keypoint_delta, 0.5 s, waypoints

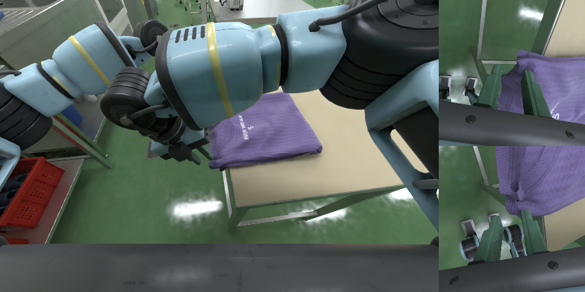R -42 335 197, 41 91 4, 90 -42 13, 26. L -70 332 410, 41 91 4, 90 -41 12, 26. Base. Head 0 55. Camera 1166, 0 82 57, 100 0 0

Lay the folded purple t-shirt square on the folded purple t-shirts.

R502479498439515493508504501 L475479490508505500440515494 B500500500
